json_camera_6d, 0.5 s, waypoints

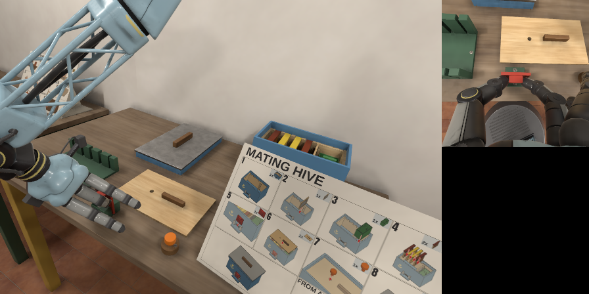R -322 129 608, 21 49 84, 87 30 -40, 25, tips 0 -27 176, 30 126 156, 0 22 177, -30 122 160. Base. Camera 514, 11 -87 -49
{"arm": {"position": [-0.322, 0.129, 0.608], "rotation": [0.452, -0.814, 0.364, 0.866, 0.305, -0.396], "gripper": 0.025, "thumb": [0.000, -0.027, 0.176], "index": [0.030, 0.126, 0.156], "middle": [0.000, 0.022, 0.177], "ring": [-0.030, 0.122, 0.160]}, "base": [0.000, 0.000, 0.000]}

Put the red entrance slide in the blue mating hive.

{"arm": {"position": [-0.321, 0.116, 0.599], "rotation": [0.456, -0.812, 0.363, 0.863, 0.304, -0.405], "gripper": 0.010, "thumb": [0.000, 0.002, 0.163], "index": [0.030, 0.126, 0.155], "middle": [0.000, -0.016, 0.157], "ring": [-0.030, 0.123, 0.159]}, "base": [0.000, 0.000, 0.000]}
